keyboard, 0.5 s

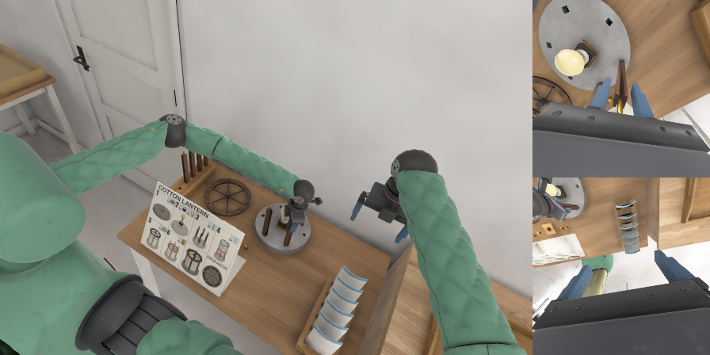R 358 632 449, 0 100 0, 87 0 -50, 110. L 223 1023 707, 0 100 0, 7 0 -100, 36. Base. Camera 1981, 8 73 68, 99 -11 0

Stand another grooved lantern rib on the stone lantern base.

L> a7 r73 w8 q3 z4
